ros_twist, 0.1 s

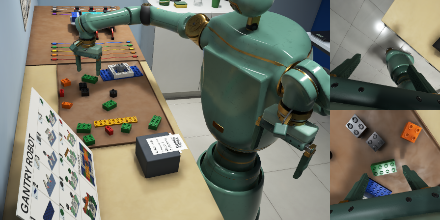R 439 -543 876, 1 1 -100, 63 -78 0, 80. L 360 355 1058, 0 0 -100, 9 -100 0, 110. Base. Camera 943 635 1563, -52 -64 -57, -81 58 9

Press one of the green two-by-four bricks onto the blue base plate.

right_twist: {linear: {x: -0.005, y: 0.005, z: -0.064}, angular: {x: 0.00, y: 0.00, z: 0.00}}
right_gripper: {position: 0.080}
left_twist: {linear: {x: 0.000, y: 0.000, z: 0.000}, angular: {x: 0.00, y: 0.00, z: 0.00}}
left_gripper: {position: 0.110}
cmd_vel: {linear: {x: 0.000, y: 0.000}, angular: {z: 0.00}}
